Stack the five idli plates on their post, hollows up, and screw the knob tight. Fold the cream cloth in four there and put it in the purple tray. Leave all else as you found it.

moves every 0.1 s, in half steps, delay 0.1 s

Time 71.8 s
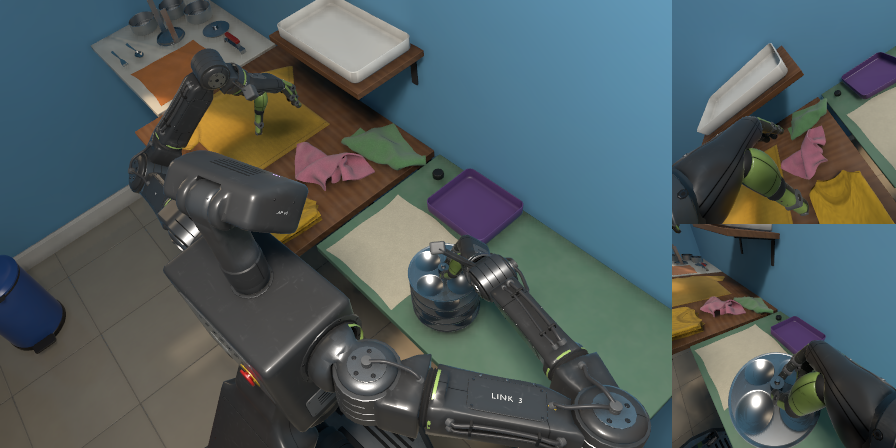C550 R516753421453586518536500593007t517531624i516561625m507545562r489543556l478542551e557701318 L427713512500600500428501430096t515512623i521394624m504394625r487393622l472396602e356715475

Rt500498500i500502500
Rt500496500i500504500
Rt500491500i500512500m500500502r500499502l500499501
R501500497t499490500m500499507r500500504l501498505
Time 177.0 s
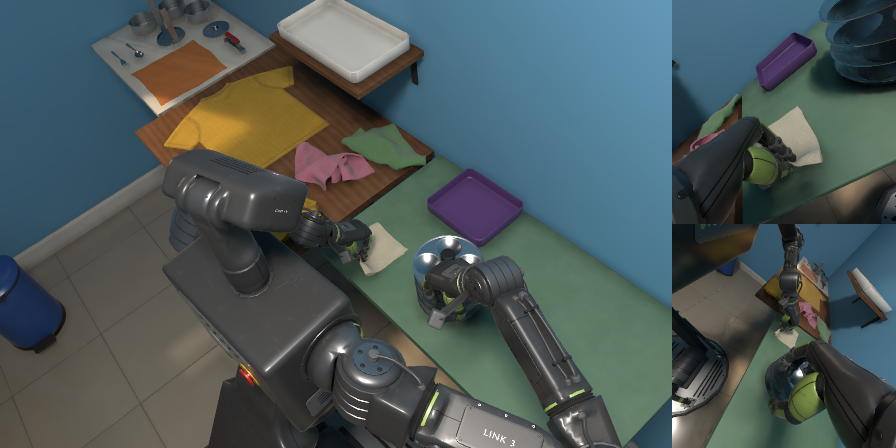C550 R512738390500600499443500582040t515519624i524575625m506574626r490540566l479539560e551701301 L465788459500600500425500434000t513463625i524453625m507449626r490457556l478458551e382728483

hold
Li493517491
hold
hold
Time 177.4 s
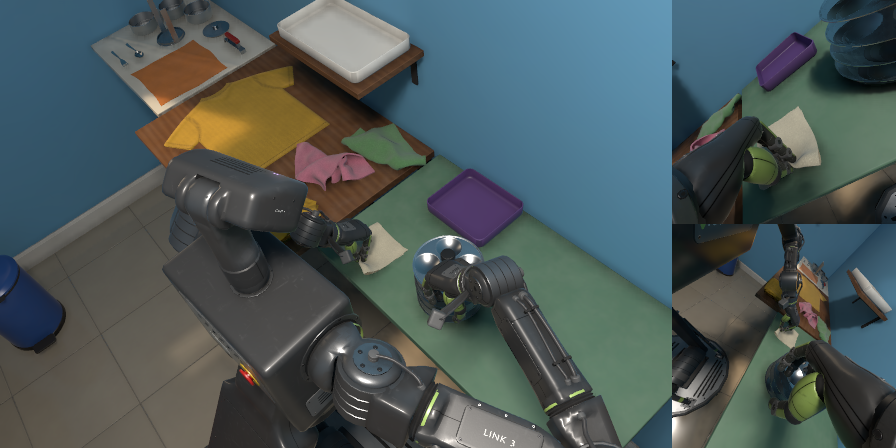C550 R512738390500600499443500582040t515519624i524575625m506574626r490540566l479539560e551701301 L465788459500600501425500434000t512463625i524454624m507449626r490457556l478458551e382728483

hold
L505480504
L511460510
L523444521
L534436531
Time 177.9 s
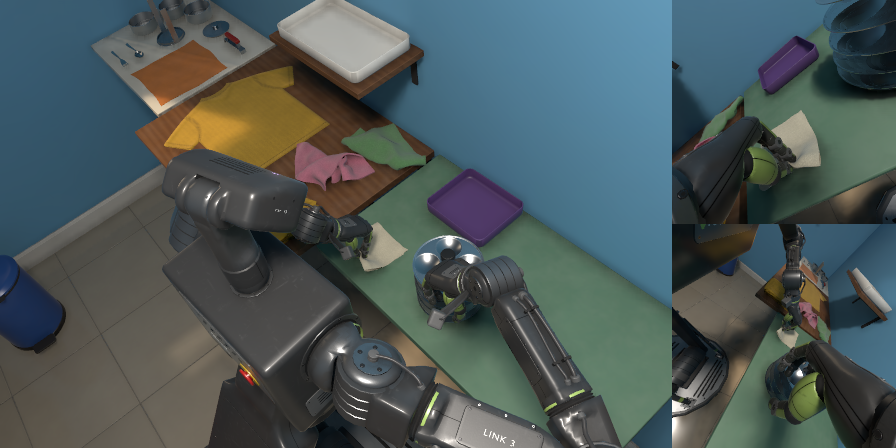C550 R512738390500600499443500582040t515519624i524575625m506574626r490540566l479539560e551701301 L467783461500600500425500434000t512463625i524454624m507449626r490457556l478458551e383726484

L541432536
L542430537
L542430537
L547432537502500499500e539470518
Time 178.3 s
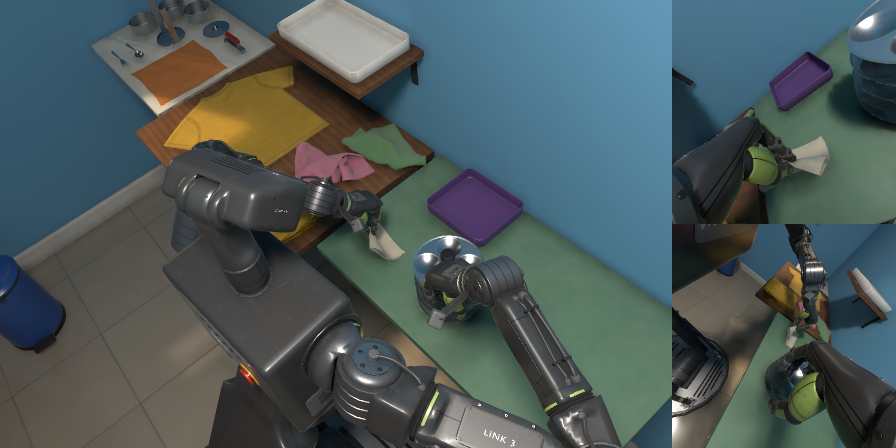C550 R512738390500600499443500582040t515519624i524575625m506574626r490540566l479539560e551701301 L476768469500600500425500434000t512463625i524454624m507449626r490457556l478458551e390720488

L556440536506500494500
L565452532508502490500
L577468529510502486500
L587480526515502483500
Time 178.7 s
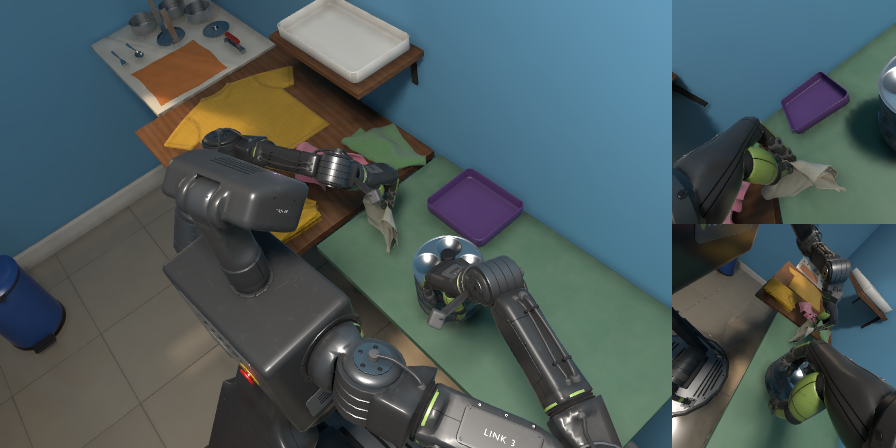C550 R512738390500600499443500582040t515519624i524575625m506574626r490540566l479539560e551701301 L490756477505600504425506435000t512463625i524454624m507449626r490457556l478458551e401718490

L589488522518502479500
L590492519517502478500e557512493
L588496520517500478500
L591496521518502477500
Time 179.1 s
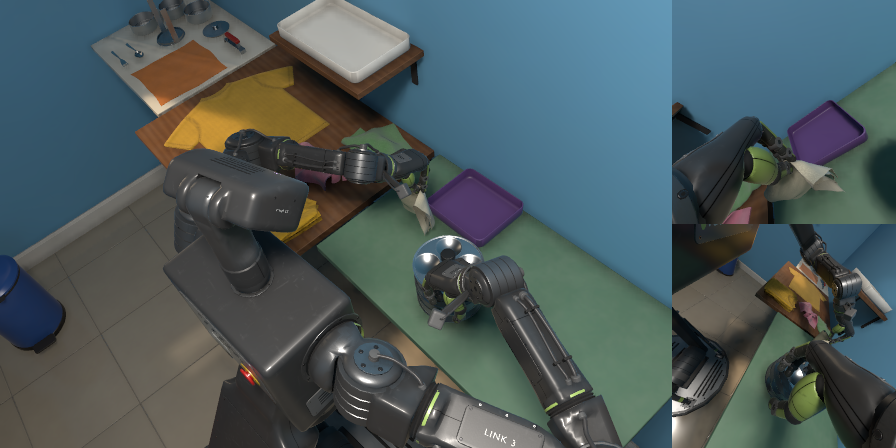C550 R512738390500600499443500582040t515519624i524575625m506574626r490540566l479539560e551701301 L511754482519597516426524438000t512463625i524455624m507449626r490457556l478458551e414721488

L590496519519502478500
L588496520518502479500
L583498523514502482500e554512480
L575498526513502483500e549506481
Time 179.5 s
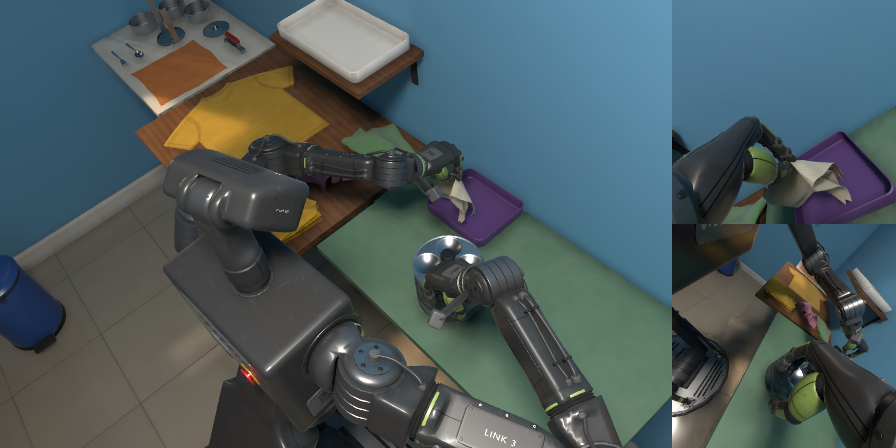C550 R512738390500600499443500582040t515519624i524575625m506574626r490540566l479539560e551701301 L531753488533591527430542443000t511463625i523455624m507449626r490457556l478458551e426724484

L561496530509500487500e542502483
L549498533e536498487
L539498532502500496500e531494490
L529498527
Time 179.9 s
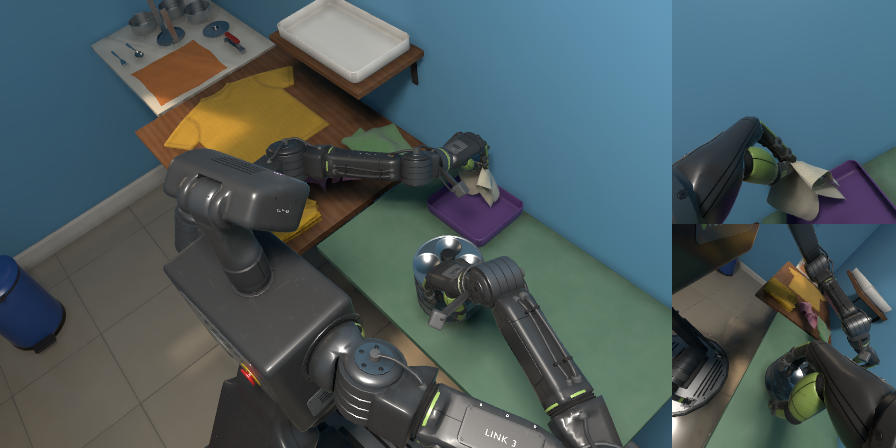C550 R512738390500600499443500582040t515519624i524575625m506574626r490540566l479539560e551701301 L545753495538587531433549445000t511463625i523455624m507449626r490457556l478458551e435723481

L514498515
L502498506
hold
hold
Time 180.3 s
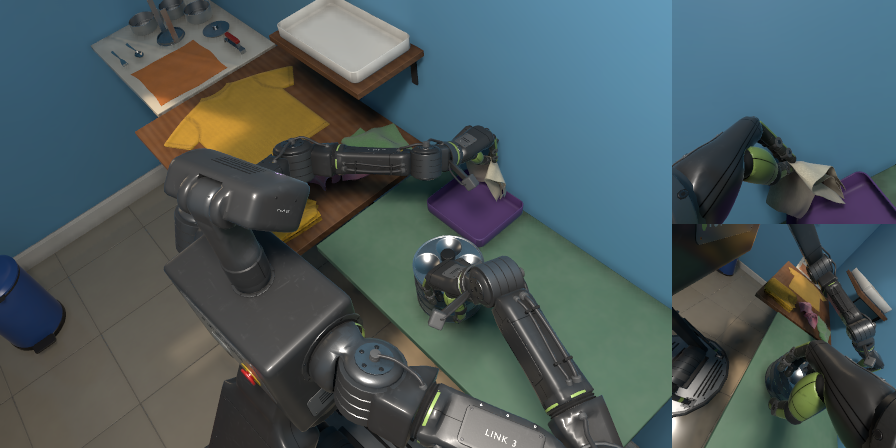C550 R512738390500600500443500582040t515519624i524575625m506574626r490540566l479539560e551701301 L548753498539587532433550445000t511463625i523455624m507449626r490457556l478458551e436723481

hold
hold
hold
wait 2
L486496490
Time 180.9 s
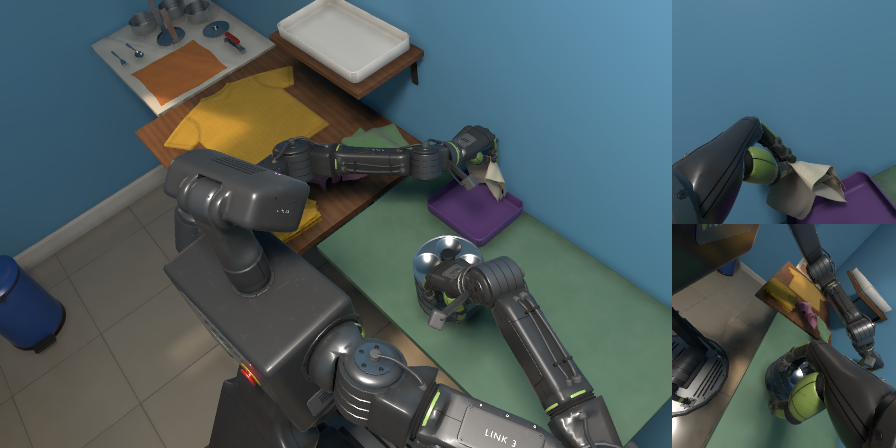C550 R512738390500600500443500582040t515519624i524575625m506574626r490540566l479539560e551701301 L548753498539586532433550445000t511463625i523455624m507449626r490457556l478458551e436723481

L477500482
L480514487
L491532496
L497542499498500501500
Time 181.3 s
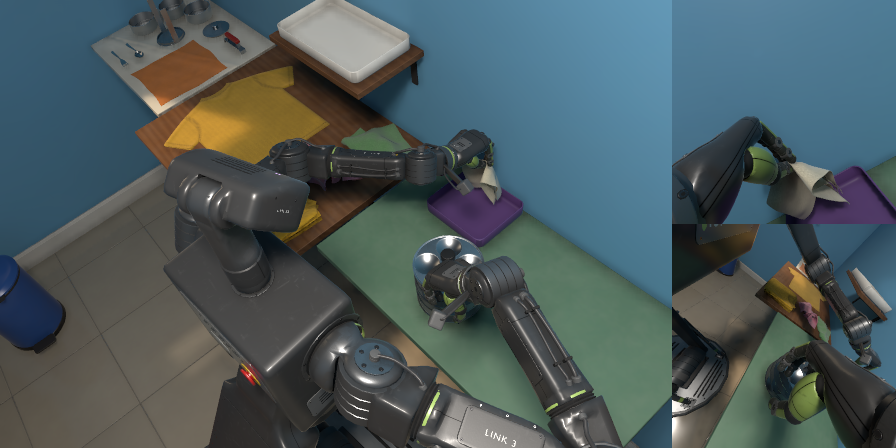C550 R512738390500600500443500582040t515519624i524575625m506574626r490540566l479539560e551701301 L545755495539586532433550445000t511463625i523455624m507449626r490457556l478458551e434726480

L497542499498500504500
L489538493494500509500
L479534485490500511500e497500502
L474532481489500512500
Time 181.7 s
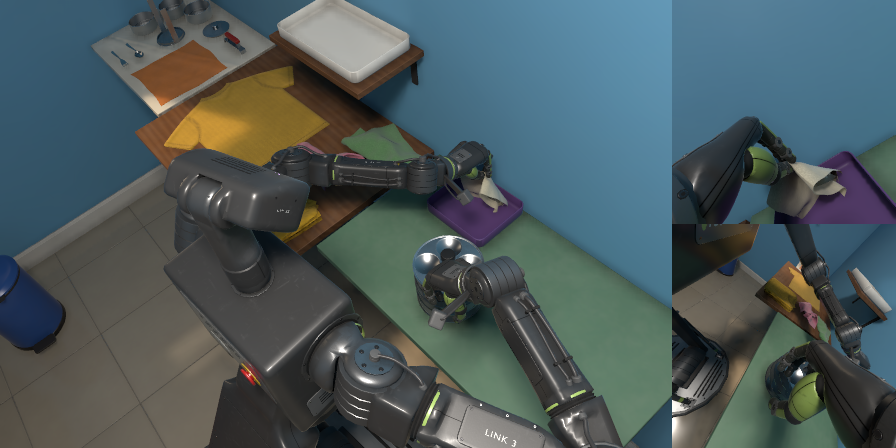C550 R512738390500600499443500582040t515519624i524575625m506574626r490540566l479539560e551701301 L544765494535589529431545444000t511463625i523455624m507449626r490457556l478458551e433728479

L475528483488500515500
L474528481488500515500
L474528481488500515500
L474530481488500515500
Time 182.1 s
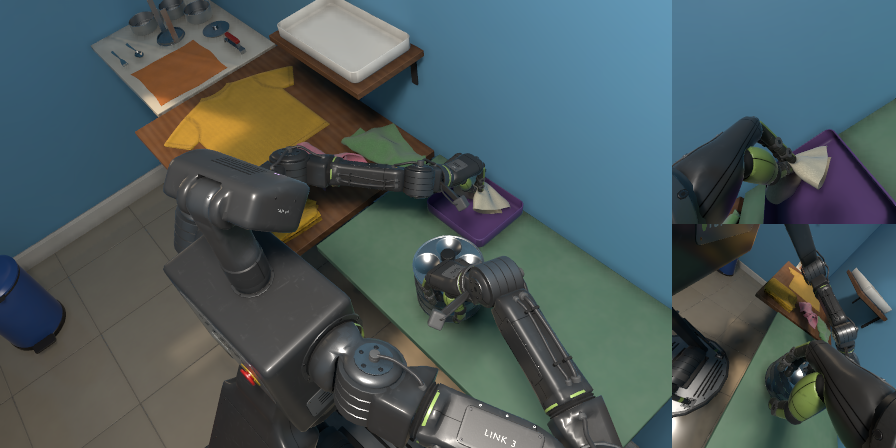C550 R512738390500600500443500582040t515519624i524575625m506574626r490540566l479539560e551701301 L538772489526594521427533440000t511463625i523455624m507449626r490457556l478458551e432729480

L475528483488502515500
L474528481488502515500
L475528483490500514500
L479528485492500510500
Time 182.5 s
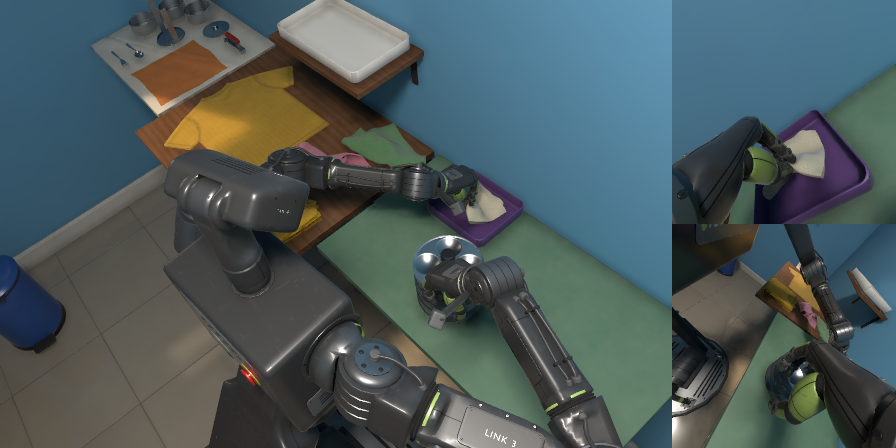C550 R512738390500600500443500582040t515519624i524575625m506574626r490540566l479539560e551701301 L533779485515598512424519438000t511463625i523455624m507449626r490457556l478458551e431730480

L483524487494500506500t508459479i494515492m497520488r499500500
L489514493t507470486i497507496m498512492r499501502l500500501
L494502499t505493496i500492501m499496497r500501503l501503503
L497496499t503510499i501482501m499484499r500502508l501502507
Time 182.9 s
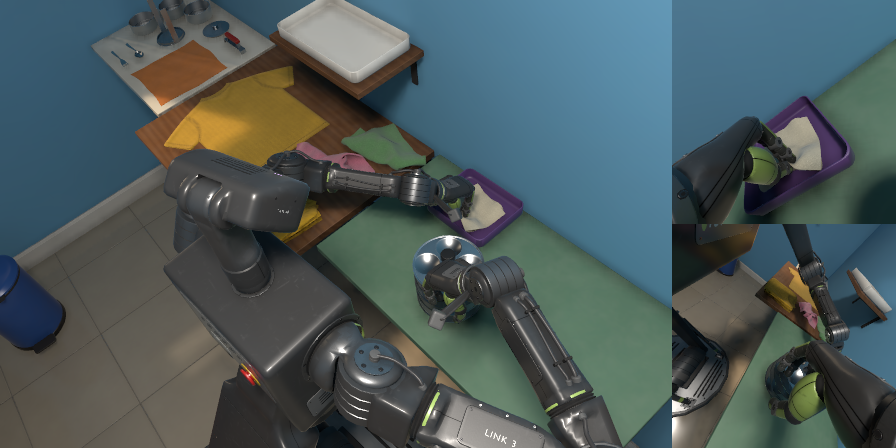C550 R512738390500600500443500582040t515519624i524575625m506574626r490540566l479539560e551701301 L530784483511599509423514438000t512462625i524453624m508448626r490458557l478459552e430731479

Lt503513500i500482501m499485499r500501505
Lt501516501i499483500m499487501l500500504
Lt500507500i499492500m499496500r500500502l500500502
Lt500501500i500498500r500500502
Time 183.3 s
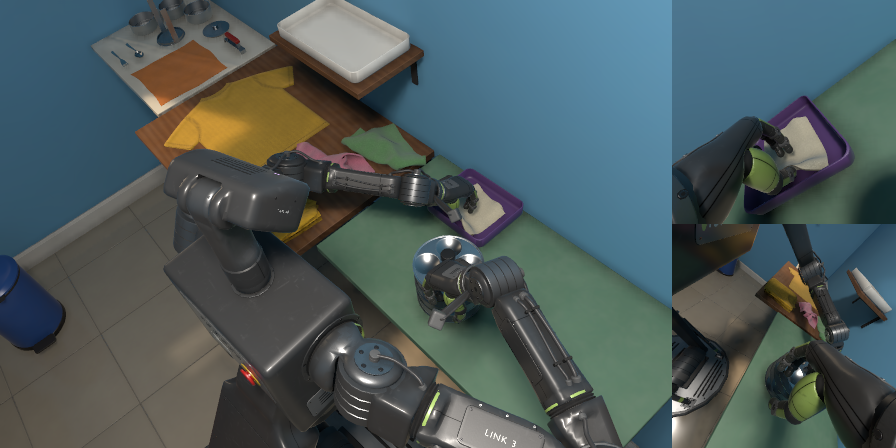C550 R512738390500600500443500582040t515519624i524575625m506574626r490540566l479539560e551701301 L530783483511599509423514438027t515474624i524433625m507432625r490459563l479461558e430731479

Lm500501500r500500502
Lr500500502
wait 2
L498496501
hold
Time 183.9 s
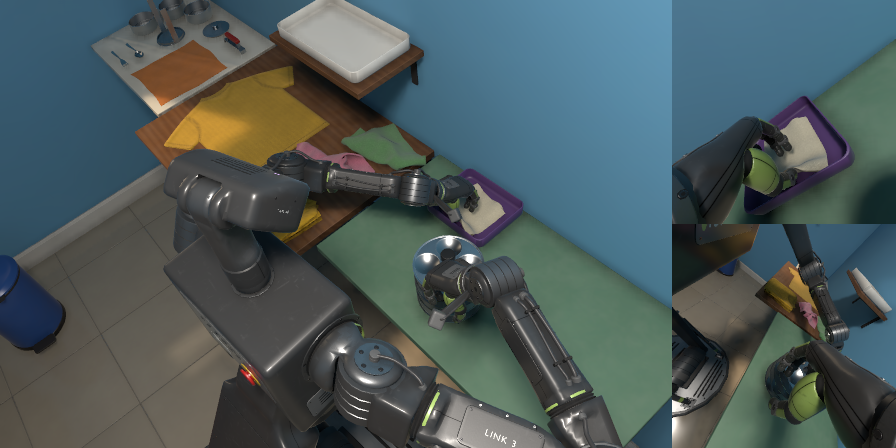C550 R512738390500600500443500582040t515519624i524575625m506574626r490540566l479539560e551701301 L530783483511599509423514438026t515474624i524433625m506433625r490459566l479461559e430731479

hold
hold
L494480502e500486507
L490460504t500506500i500494500m500494500e497476514
L480446506t500518500i500482500m500482500
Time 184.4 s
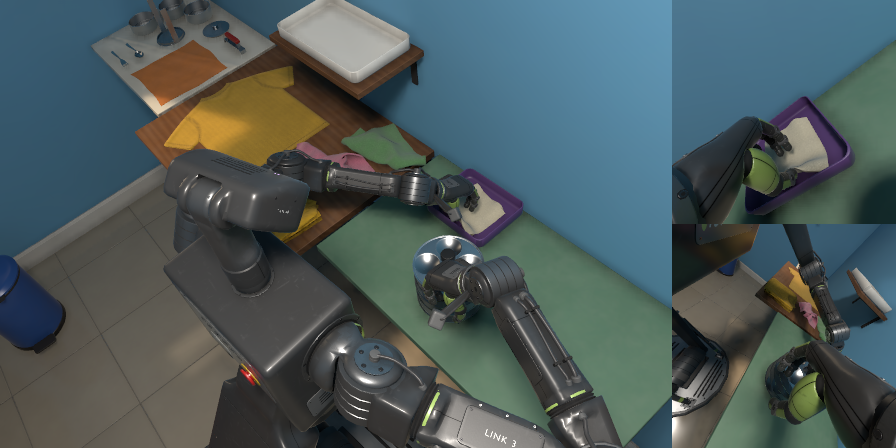C550 R512738390500600500443500582040t515519624i524575625m506574626r490540566l479539560e551701301 L530780483511599509423514438026t515474624i524432625m506433625r490459566l479461559e430728481

L465442505t500521500i500479500m500479500
L440444507
L420448508
L410452507
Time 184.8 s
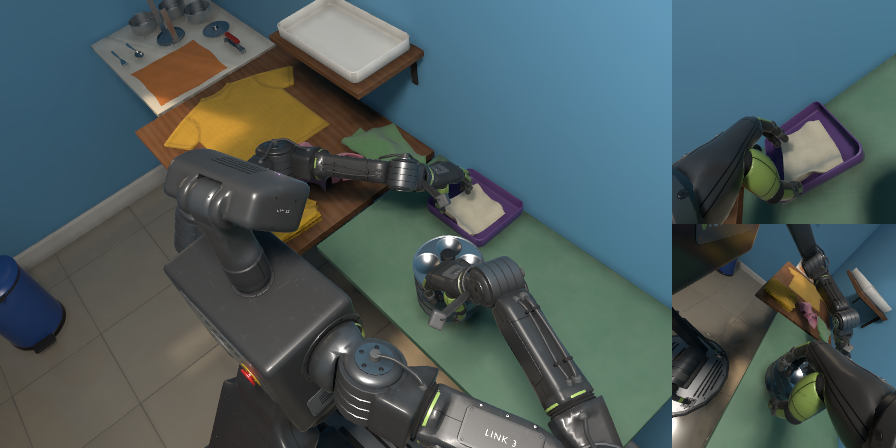C550 R512738390500600500443500582040t515519624i524575625m506574626r490540566l479539560e551701301 L520769484511599509423515438067t515494624i524411626m506412625r490459566l479461559e419724486

L413454505
L429462504e439472515
L448472504e457474511
L472484501
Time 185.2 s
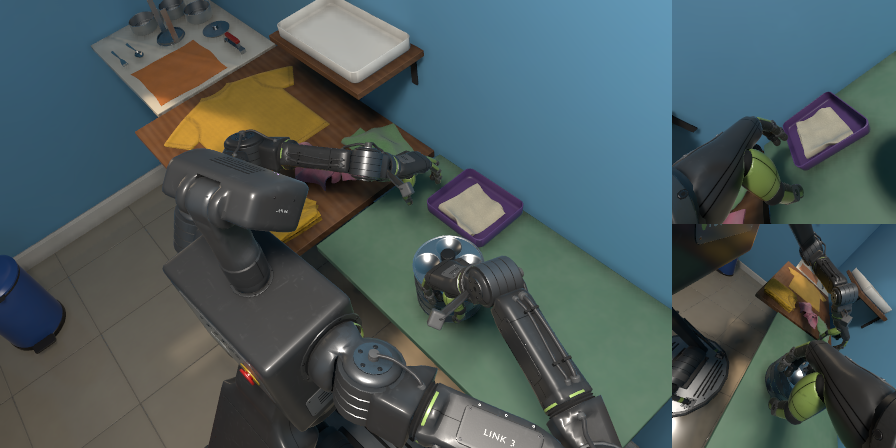C550 R512738390500600500443500582040t515519624i524575625m506574626r490540566l479539560e551701301 L504759486512599509423515438070t515496624i524411625m506411625r490459566l479461559e404718490

hold
hold
hold
hold
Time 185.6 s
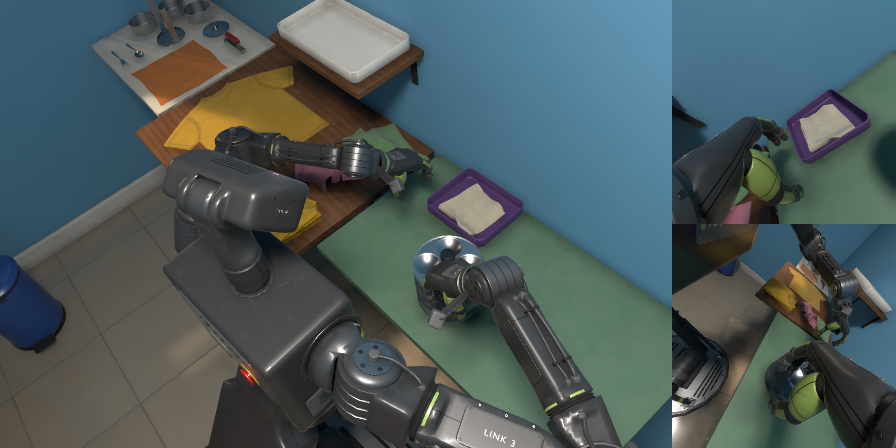C550 R512738390500600499443500582040t515519624i524575625m506574626r490540566l479539560e551701301 L502758486511599509423514438070t515496624i524411625m506411625r490459566l479461559e404718490

hold
hold
hold
hold
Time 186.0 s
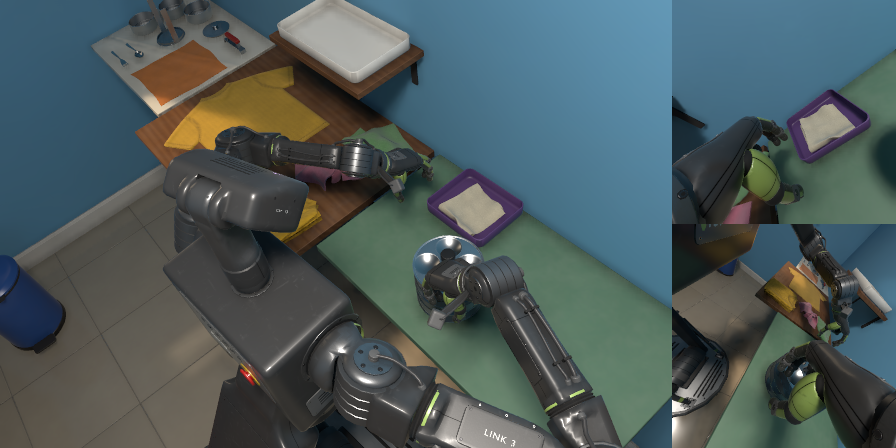C550 R512738390500600499443500582040t515519624i524575625m506574626r490540566l479539560e551701301 L502758486511599509423514438070t515496624i524411625m506411625r490459566l479461559e404718490

hold
hold
L497498499
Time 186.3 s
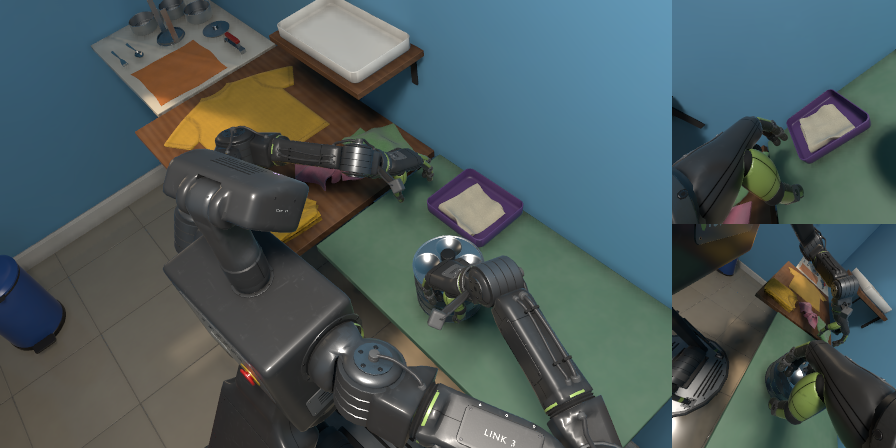C550 R512738390500600499443500582040t515519624i524575625m506574626r490540566l479539560e551701301 L502758486511599509423514438070t515496624i524411625m506411625r490459566l479461559e404718490

done
